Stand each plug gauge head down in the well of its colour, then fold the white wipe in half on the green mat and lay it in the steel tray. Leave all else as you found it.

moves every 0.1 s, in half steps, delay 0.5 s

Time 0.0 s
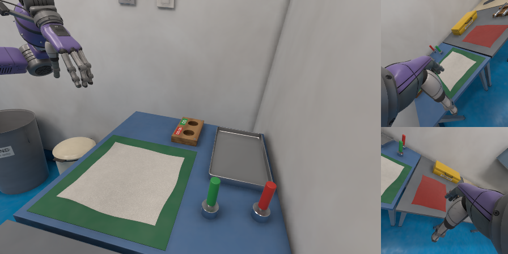C529 R393546284500600500585500447096t515488623i521606624m504606625r487607622e329510236 L419542385500600500415500553096t515512623i521394624m504394625r487393622e362544439

hold
B501501501
B503504502
B507508505
B511513508
B514517510
B517521512
B519525515
B522528517
B524530518
B526533519
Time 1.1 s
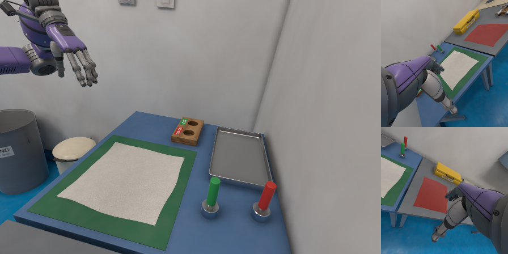C529 R398546287500600500585500448096t515488623i521606624m504606625r487607622e334510238 L422542388500600500415500552096t515512623i521394624m504394625r487393622e364544441

B528536521
B530538523
B530538523
B531539523
B531540524
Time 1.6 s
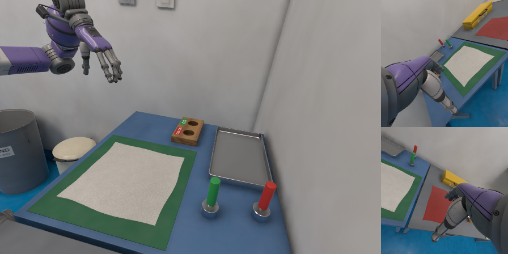C529 R417546300500600500588500453096t515488623i521606624m504606625r487607622e356510247 L436542402500600500412500547096t515512623i521394624m504394625r487393622e375544451

B531540524
B530539523
B530538523
B528535521
B527533520
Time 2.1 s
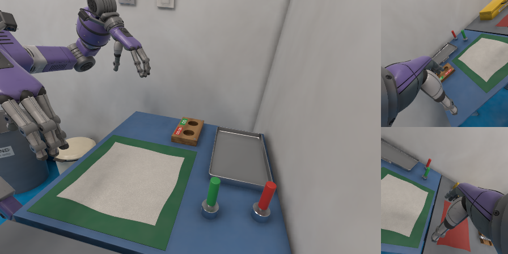C529 R446546322500600500592500461096t515488623i521606624m504606625r487607622e394510267 L455542426500600500408500539096t515512623i521394624m504394625r487393622e392544472

B525531518
B522528517
B519524515
B517521513
B514518511
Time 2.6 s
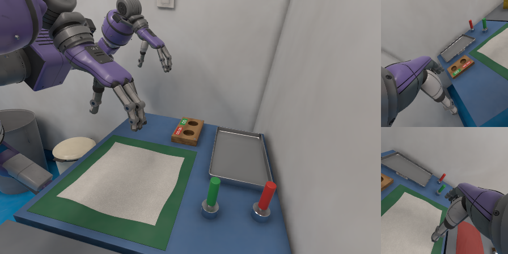C529 R472546346500600500595500469096t515488623i521606624m504606625r487607622e423510285 L472543450500600500405500531096t515512623i521394624m504394625r487393622e404544489

B511513508
B507509505
B504505503
hold
hold
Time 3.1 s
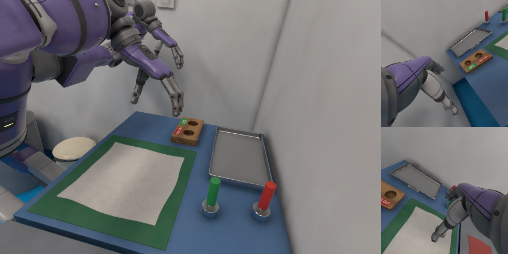C529 R487546363500600500597500474096t515488623i521606624m504606625r487607622e441510298 L482542467500600500403500526096t515512623i521394624m504394625r487393622e412544501

hold
E492502
E469508
E435517
E402526
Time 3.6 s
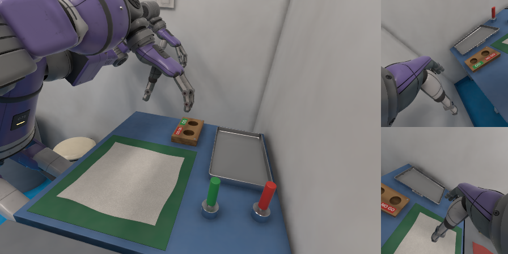C529 R491546367500600500597500476096t515488623i521606624m504606625r487607622e445510301 L484542471500600500403500524096t515512623i521394624m504394625r487393622e413544504

E380533
E372535
E382532
E408524
E444515
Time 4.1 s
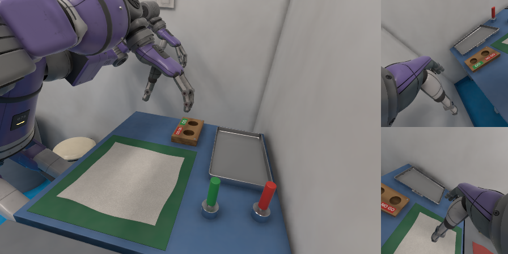C529 R491546367500600500597500476096t515488623i521606624m504606625r487607622e445510301 L484542471500600500403500524096t515512623i521394624m504394625r487393622e413544504

hold
hold
hold
hold
hold
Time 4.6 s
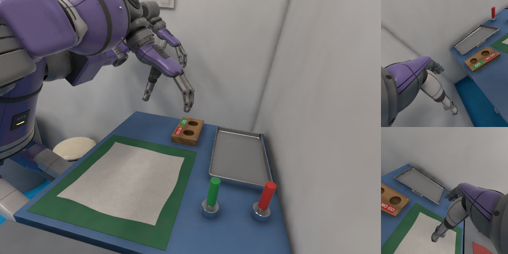C529 R491546367500600500597500476096t515488623i521606624m504606625r487607622e445510301 L484542471500600500403500524096t515512623i521394624m504394625r487393622e413544504

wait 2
Rr500498500
Ri501500500m501500500r500475500
Ri502500500m502500500r501445484
Rr502440459
Ri502500500r503460446
Rr502488463
Rr501498483
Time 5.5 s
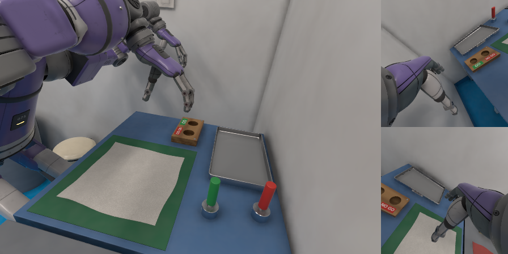C529 R491546367500600500597500476096t515488623i521606624m504606625r487606622e445510301 L484542471500600500403500524096t515512623i521394624m504394625r487393622e413544504

Rr500500495
R503502497t500503501i500494501m500497500
R519506486t500509501i500488501m500491500
R536512473t500512501i500486501m500488500r500500499
R557518459t500511500i500488500m500488500
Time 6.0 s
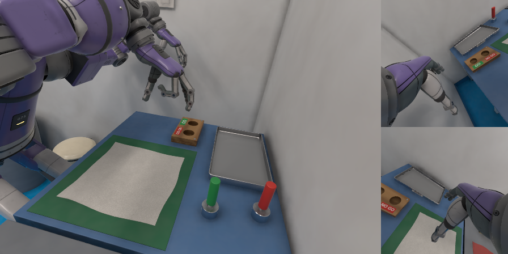C529 R491546367500600500597500476096t515488623i524605624m506606625r490540571e445510301 L484542471500600500403500524096t515512623i521394624m504394625r487393622e413544504

R571522449t500511500i500489500m500488500
R580526444t500513500i500489500m500488500
R583526441t500514500i500491500m501488500
R581526442i500495500m501495500
R579524442t500504500i500497500m500495500
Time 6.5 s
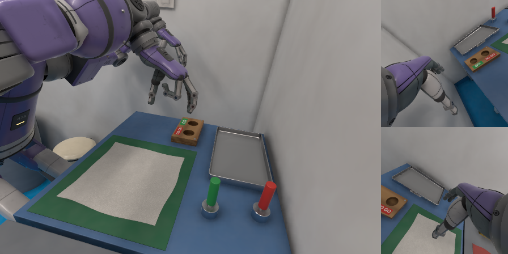C529 R496548363500600500597500476081t515498624i524592626m506596625r490540566e445512299 L484542471500600500403500524096t515512623i521394624m504394625r487393622e413544504

R580526444t500499500i500499500m500499500
R582526443t500507499i500494499m500494499r500500499
R582526443t500501500i500499500m500498500r499500500
R580524444t500507499i500497499m500496499r500500499
R578524446t500498500i500503500m500501500r500500501
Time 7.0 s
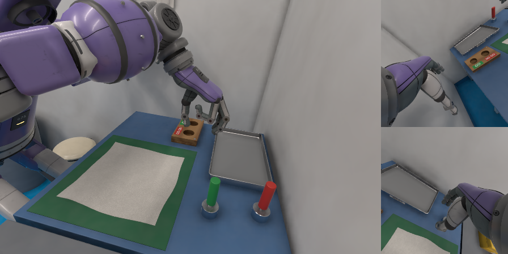C529 R517554348499600500597501476050t515515624i524579626m507581625r490540566e445519297 L484542471500600500403500524096t515512623i521394624m504394625r487393622e413544504

R572522453
R556518463
R540512474
R526506482
R516504491
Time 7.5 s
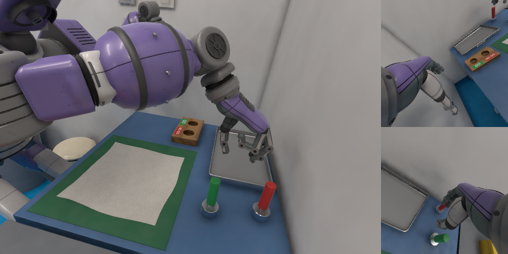C529 R537561334499600500597501476044t515518624i524576625m506577625r490540566e449523302 L484542471500600500403500524096t515512623i521394624m504394625r487393622e413544504

R507502496
hold
hold
hold
hold
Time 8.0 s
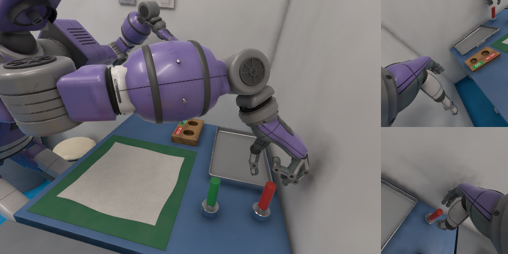C529 R551565324500600500597500476046t515517624i524578625m506578625r490540566e454526316 L484542471500600500403500524096t515512623i521394624m504394625r487393622e413544504

R504516501t500503500i500497500m500497500
R506536500t500505500i500495500m500496500
R504554501m500496500
R502558499t500504500i500496500m500496500
R502552499i500496500m500496500
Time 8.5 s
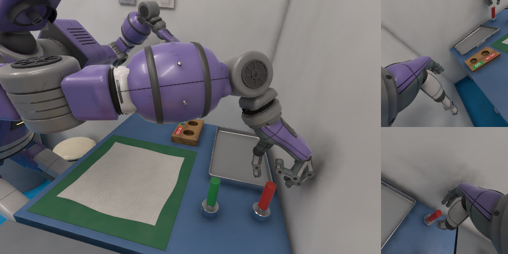C529 R551565324500600500597500476046t515516624i524578625m506578625r490540566e454526316 L484542471500600500403500524096t515512623i521394624m504394625r487393622e413544504

R500540500t500503500i500496500m500496500
R501522502i500496500m500496500
Rt500503500i500496500m500496500
R500500500t500503500i500496500m500496500
Ri500496500m500496500
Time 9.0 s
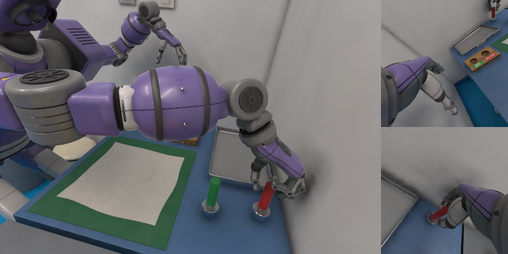C529 R552576324500600500597500476036t515522624i524572625m506573625r490540566e454531316 L484542471500600500403500524096t515512623i521394624m504394625r487393622e413544504

Rt500503500i500496500m500496500
Rt500503500i500496500m500496500
Rt500503500i500496500m500496500
Rt500503500i500496500m500496500
Rt499503500i500501500m500496500
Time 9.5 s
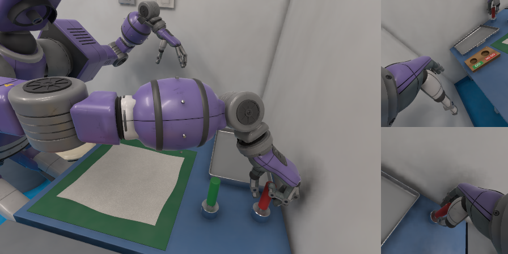C529 R552580324500600500597500476026t515525624i524566625m506567625r490540566e454534316 L484542471500600500403500524096t515512623i521394624m504394625r487393622e413544504

Rt499504500m500496500
Rt500502499i499497499m500499499
Rt501509498i499493499m500496498r500500497
Rt501510497
Rt501512497i499494498m499495498r500500497
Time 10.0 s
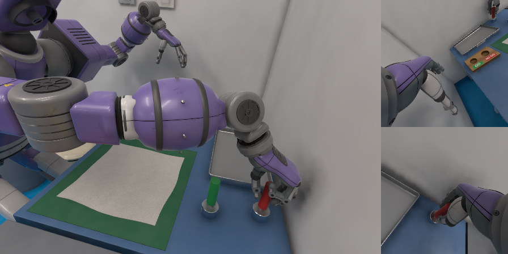C529 R552580324500600500597500476017t515529624i524562626m506560625r490540566e454534316 L484542471500600500403500524096t515512623i521394624m504394625r487393622e413544504

Rt502512497i499494498r500500497
Rt502513497i499493498m499494498r500500497
Rt502513496m500495498
Ri499492498r500500497
R500496500
R500476500
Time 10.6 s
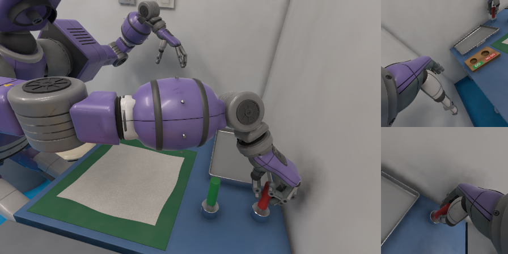C529 R552580324500600500597500476015t515530624i524561625m506559625r490540563e454534316 L484542471500600500403500524096t515512623i521394624m504394625r487393622e413544504

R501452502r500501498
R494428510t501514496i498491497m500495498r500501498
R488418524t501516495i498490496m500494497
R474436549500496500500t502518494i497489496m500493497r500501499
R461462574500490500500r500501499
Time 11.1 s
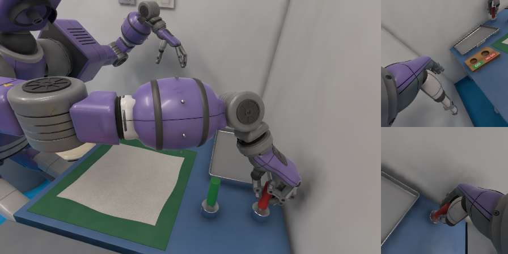C529 R552580324500600500597500476014t515531624i524561626m506558625r490540559e454534316 L484542471500600500403500524096t515512623i521394624m504394625r487393622e413544504

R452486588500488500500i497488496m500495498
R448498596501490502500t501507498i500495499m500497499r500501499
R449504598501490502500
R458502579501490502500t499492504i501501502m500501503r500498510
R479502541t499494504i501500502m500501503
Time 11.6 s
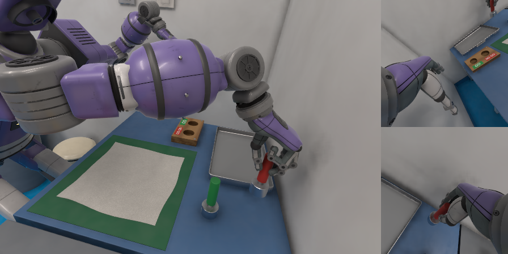C529 R547563334501600500598499479000t516542620i522554623m506553622r490542557e453525313 L484542471500600500403500524096t515512623i521394624m504394625r487393622e413544504

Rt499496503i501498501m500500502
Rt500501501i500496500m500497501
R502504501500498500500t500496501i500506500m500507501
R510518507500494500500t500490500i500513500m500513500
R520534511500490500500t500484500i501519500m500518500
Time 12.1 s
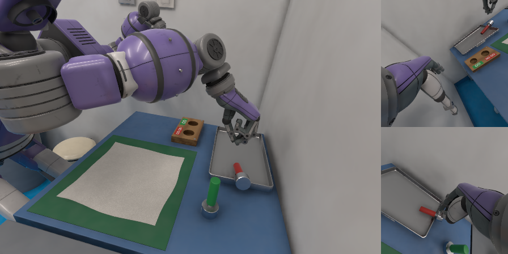C529 R536562354500600500599500487000t516541622i523554625m506553624r490541561e452524311 L484542471500600500403500524096t515512623i521394624m504394625r487393622e413544504

R527544513500486500500t500482500i500518500m500518500
R529546515500484500500t500485500i500515500m500514500
R527540513500486500500t500491500
R521532509499490498500
R512522507499494498500
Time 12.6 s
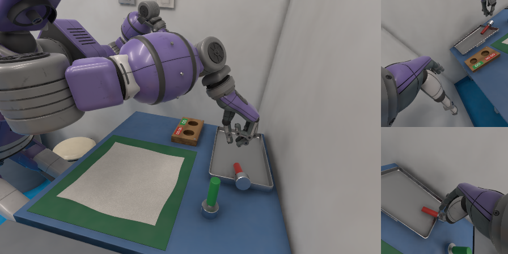C529 R539566356500600500600500491018t515530624i524563625m506564625r490540566e453526313 L484542471500600500403500524096t515512623i521394624m504394625r487393622e413544504

R507512504500496500500
hold
hold
hold
R503518495500508500500t500502500i500499500m500499500
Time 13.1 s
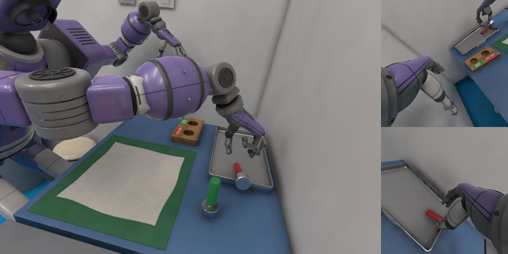C529 R544576358500600500600500502047t515516624i524578625m506577625r490540566e455531319 L484542471500600500403500524096t515512623i521394624m504394625r487393622e413544504

R504538493500516500500t500503500
R504548493500516500500t500508499i499497499m500497499r500500499
R505550495499512498500t500502500i500498500m500498500r500499500
R503548497t500503500i500498500r500499500
R500542500t501509499i500495500m500495500r500500498
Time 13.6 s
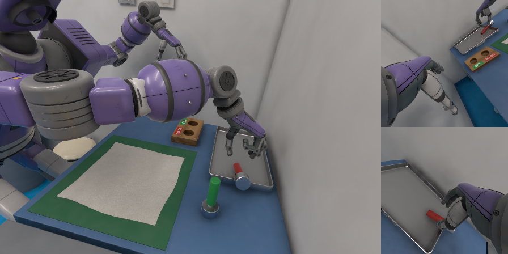C529 R545578358500600500600500501047t515516624i524578625m506577625r490540566e455533321 L484542471500600500403500524096t515512623i521394624m504394625r487393622e413544504

R500526500t500501500i500499500m500499500r500501500
Rt500507499i499496499m500496499r500501499
Rt499495500i500501500m500501500r500500502
Rr500500501
Rt500499501i500499501m500499501
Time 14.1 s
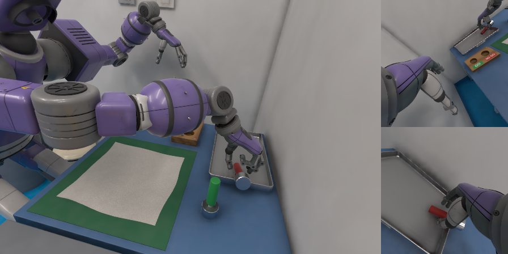C529 R546590357500600500600500492037t515522624i524574625m506574625r490540565e456539322 L484542471500600500403500524096t515512623i521394624m504394625r487393622e413544504

Rt500503501i500496501m500496501
hold
Rt500505500i500494500m500495500
Rt500505500i500493500m500494500
Rt500505500i500493500m500494500
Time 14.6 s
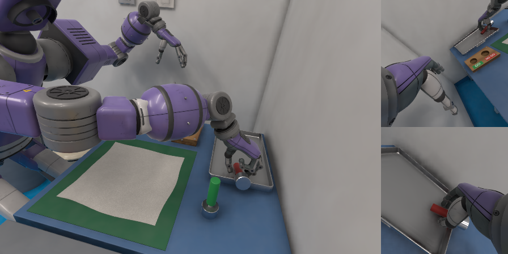C529 R546591357500600500600500492036t515522624i524573625m506573625r490540566e456539322 L484542471500600500403500524096t515512623i521394624m504394625r487393622e413544504

Rt500504500i500493500m500494500
Rt500499500i500498500m500494500
Rt500503499i500497499m500498499
Rt501509497i499496498m500498498r500500499
Rt501514496i499494498m500497497r500500497
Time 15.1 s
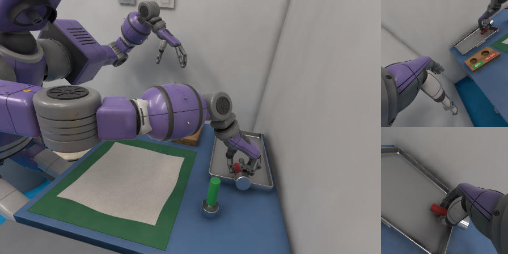C529 R546591357500600500600500492020t515529625i524564626m506565626r490540566e456539322 L484542471500600500403500524096t515512623i521394624m504394625r487393622e413544504

Rt501514496i499493498m500496498
Rt501512497m500495498r500500497
Rr500500497
hold
Rr500500497
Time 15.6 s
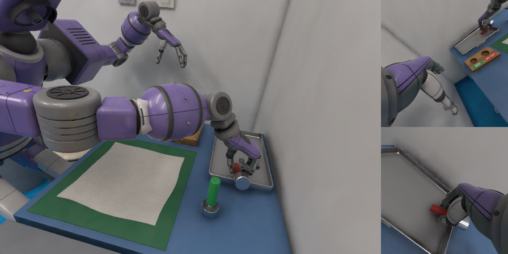C529 R546591357500600500600500492018t515530624i524563626m506562625r490541565e456539322 L484542471500600500403500524096t515512623i521394624m504394625r487393622e413544504

hold
R500498500r500501497
R500492500
R500484500
R499480498r500501498
R499478496
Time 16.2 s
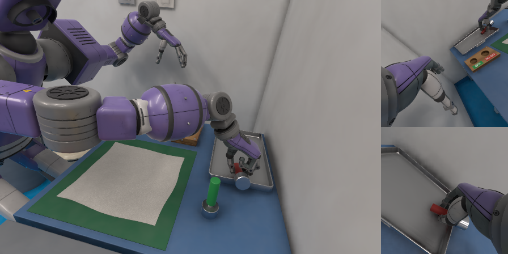C529 R546591357500600500600500492017t515530624i524562626m506562625r490541561e456539322 L484542471500600500403500524096t515512623i521394624m504394625r487393622e413544504

R500476494
R500478492
R499480488
R498480484
R498478478
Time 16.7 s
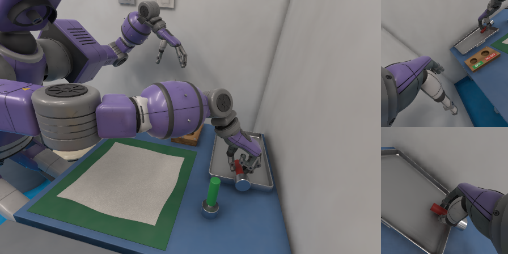C529 R546589357500600500600500492017t515530624i524562626m507563625r490542557e456537322 L484542471500600500403500524096t515512623i521394624m504394625r487393622e413544504

R497480476
R499484473
R499486473
R499490473
R498492471m500498500r500501500
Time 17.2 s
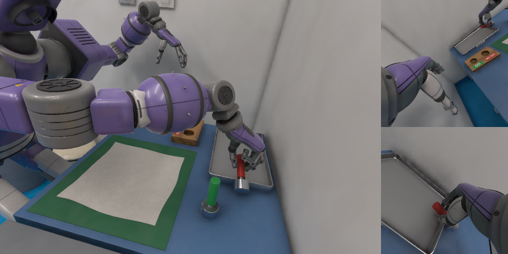C529 R546584354500600500600500492017t515530624i524562626m506562625r490542556e455535319 L484542471500600500403500524096t515512623i521394624m504394625r487393622e413544504

R496494470
R498496470
R498500471
R498504471
R498506478t503510497i498492497
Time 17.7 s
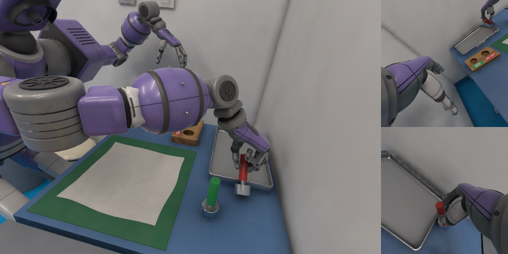C529 R546579348500600500600500492015t515531624i524562626m506560624r490542556e454533314 L484542471500600500403500524096t515512623i521394624m504394625r487393622e413544504

R499506482
R499508488501500502500
R500508492
hold
hold
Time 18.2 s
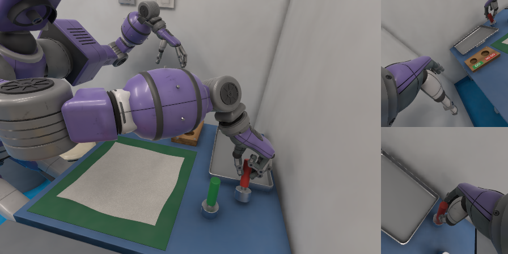C529 R545578339500600500600499492014t514532624i524562626m506559625r490543556e452533308 L484542471500600500403500524096t515512623i521394624m504394625r487393622e413544504

hold
R500506494
R501506487
R499506484
R500506485
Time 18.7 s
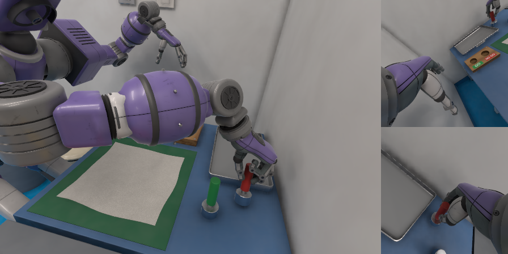C529 R545578337500600500600500492014t514532624i523563625m506559625r490543556e452533307 L484542471500600500403500524096t515512623i521394624m504394625r487393622e413544504

hold
hold
R501504502
hold
R500500500
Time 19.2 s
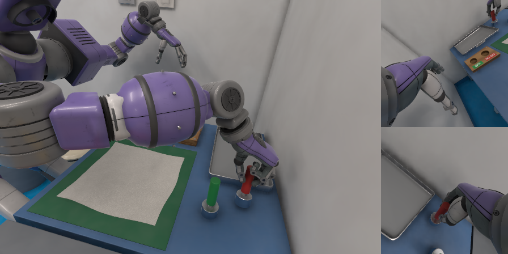C529 R544579334500600500600500492014t515532624i523563625m506559625r490543556e451533305 L484542471500600500403500524096t515512623i521394624m504394625r487393622e413544504

hold
hold
hold
R500500500t504510498i499491498
hold
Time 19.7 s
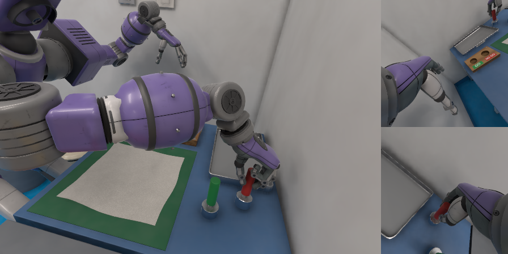C529 R544579333500600500600500492014t515532624i523563625m506559625r490543556e451533305 L484542471500600500403500524096t515512623i521394624m504394625r487393622e413544504

hold
hold
Rt503509497
Rt501504499i499495499m499500500
Rt500499500i500501500m500501500
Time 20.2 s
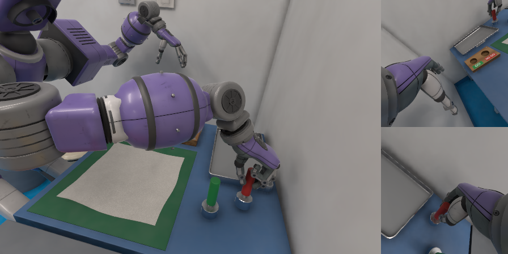C529 R544578333500600500600500492014t515532624i524563626m506559625r490543556e451533305 L484542471500600500403500524096t515512623i521394624m504394625r487393622e413544504

hold
Rt500499500i500502500m501502500
Rt500498500i500502500m500503500
Rt500497500i500503500m500504500
Rt500492500i500507499m500510500r500498504
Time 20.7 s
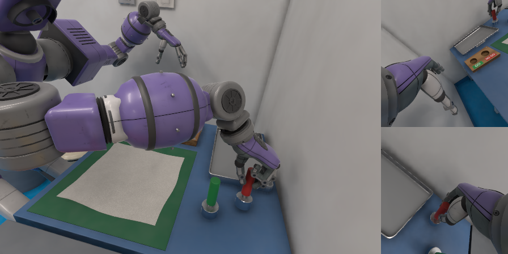C529 R544578333500600500600500492016t515531624i524564626m506560625r490543556e451533305 L484542471500600500403500524096t515512623i521394624m504394625r487393622e413544504

Rt500492500i500505499m500510500r500497506
Rm500506501r500497507
Rt500499500r500499506
R500504500
R501510502
R501512504r500500501
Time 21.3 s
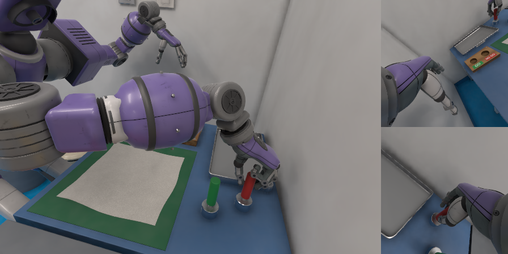C529 R544579333500600500600500492024t515527624i524568626m506565625r490543557e451533305 L484542471500600500403500524096t515512623i521394624m504394625r487393622e413544504

hold
R500502500
hold
Rm500499500
R498500494t500505500i500495500m500494500
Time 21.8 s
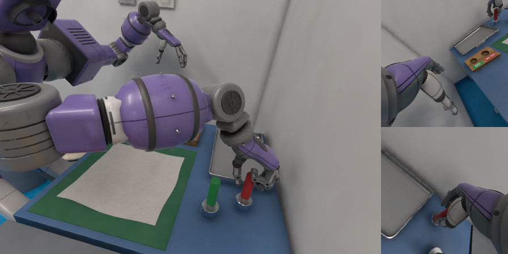C529 R544579333500600500600500492033t515523624i524571625m506571626r490540565e451534305 L484542471500600500403500524096t515512623i521394624m504394625r487393622e413544504

R494500485
R494500485t500505500m500494499
R495500491t500504500i500495500m500494499
Rt500504500i500495500m500494500
Rt500504500
Rt500502500i500495500m500501500
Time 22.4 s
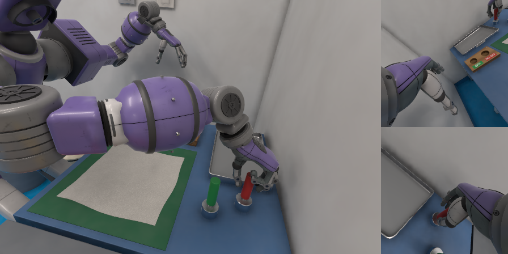C529 R544580332500600500600500492029t515525624i524569625m506568626r490540566e451534305 L484542471500600500403500524096t515512623i521394624m504394625r487393622e413544504

Ri499499499m500498499
Rt501509498i499496499m500495498r500500499
Rt501516495i498494498m499491497r500500497
Rt501514495m499493497
Rt501514496i499493498m499492497r500500497
Rr500500497
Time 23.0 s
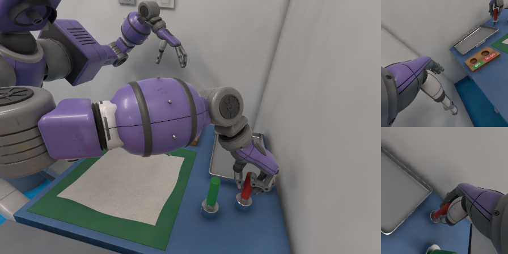C529 R543580331500600500600500492017t515530625i524562626m506562626r490540566e450534302 L484542471500600500403500524096t515512623i521394624m504394625r487393622e413544504

hold
Rm500494498r500500497
hold
Rr500501497
R500486500
R500462500
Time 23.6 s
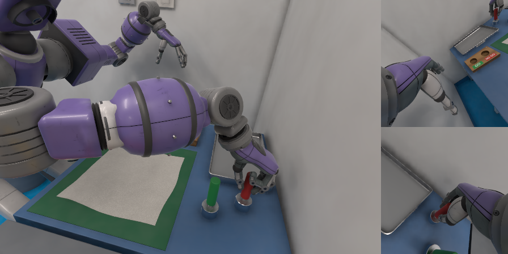C529 R543580331500600500600500492014t515531624i524561625m506559625r490540562e450534302 L484542471500600500403500524096t515512623i521394624m504394625r487393622e413544504

R498434507t501514496i499493498m500493497r500501499
R493416519t501516494i498492497m500492496r500501499
R483430542500498500500t501518494i498491497m500491496
R468452571500496500500t501519494i498490497r500501499
R459480589500494500500
